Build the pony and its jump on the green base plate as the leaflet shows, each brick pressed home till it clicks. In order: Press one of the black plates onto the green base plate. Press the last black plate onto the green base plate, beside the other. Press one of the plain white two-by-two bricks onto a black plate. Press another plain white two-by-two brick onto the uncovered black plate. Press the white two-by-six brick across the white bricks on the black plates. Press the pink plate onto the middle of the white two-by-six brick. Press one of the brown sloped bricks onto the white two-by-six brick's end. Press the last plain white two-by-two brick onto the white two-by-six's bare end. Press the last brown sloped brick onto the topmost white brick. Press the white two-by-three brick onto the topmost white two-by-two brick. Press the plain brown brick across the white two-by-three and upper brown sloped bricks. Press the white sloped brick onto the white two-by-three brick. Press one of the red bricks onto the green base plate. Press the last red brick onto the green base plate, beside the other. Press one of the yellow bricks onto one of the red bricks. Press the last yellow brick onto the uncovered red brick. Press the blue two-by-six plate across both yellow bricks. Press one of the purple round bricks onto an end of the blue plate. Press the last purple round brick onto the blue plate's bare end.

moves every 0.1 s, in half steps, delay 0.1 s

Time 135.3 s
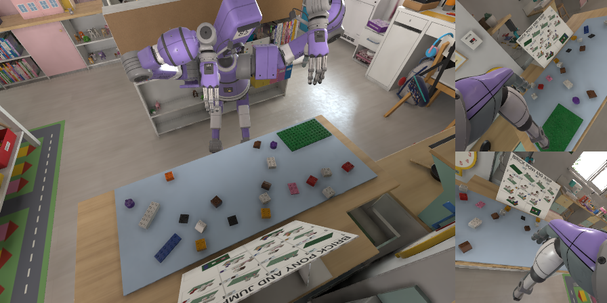C550 R482626421500600500502500400096t515488623i521606624m504606625r487607622e409598438 L569608433500600500498500600096t515512623i521394624m504394625r487393622e608601507

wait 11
B501500503
B502500512
B504500525
B507500537
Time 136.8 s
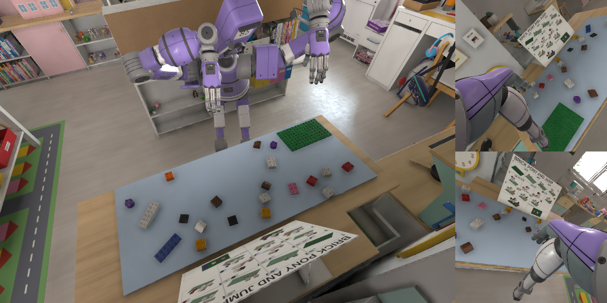C550 R485626420500600500506500400096t515488623i521606624m504606625r487607622e412598434 L572608436500600500494500600096t515512623i521394624m504394625r487393622e608601511

B509500547
B511500556
B512500564
B513501570
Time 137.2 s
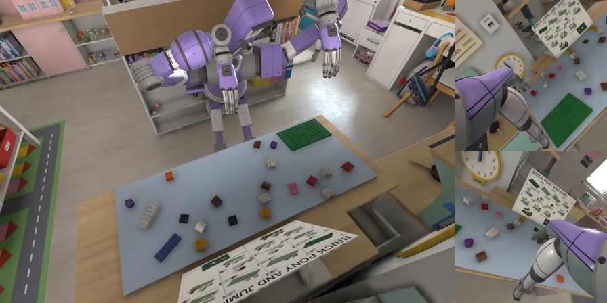C550 R503626416500600500522500402096t515488623i521606624m504606625r487607622e428598418 L586608446500600500478500598096t515512623i521394624m504394625r487393622e610601526

B514501575
B515501578
B515501576
B514500572
